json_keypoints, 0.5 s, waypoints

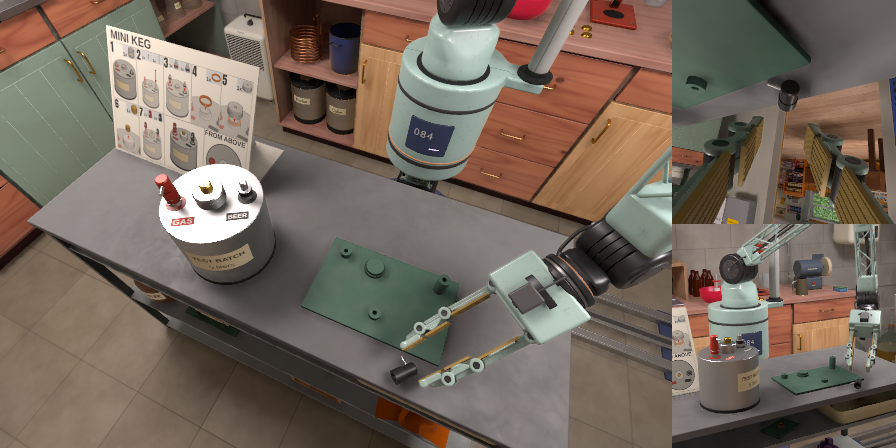R 773 143 78, 61 -59 -53, 69 72 0, 51. Camera 960 50 671, -53 -22 -82, -40 92 1
{"arm": {"points": [699.4, 213.0, 142.0, 748.0, 117.2, 77.9, 797.1, 168.3, 77.7]}}

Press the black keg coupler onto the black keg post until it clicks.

{"arm": {"points": [718.3, 196.2, 94.3, 766.6, 99.8, 30.8, 816.0, 150.5, 30.9]}}
